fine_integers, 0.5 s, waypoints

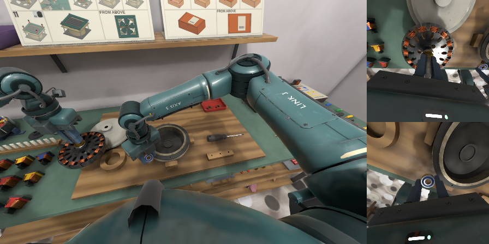R 370 61 97, 0 0 -100, 60 -80 0, 33. L 447 294 175, 0 0 -100, -21 -98 0, 14. Base. Camera 110 -17 516, 70 -16 -70, -22 -98 0
37014,6081,9746,-29782,-9900,-18,3318,44749,29421,17486,31236,-3259,22,1417,0,0,0

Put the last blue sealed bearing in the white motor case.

44660,-358,9510,-31311,-2102,3,2305,44714,29338,17873,31282,-3035,-19,7,12,0,1
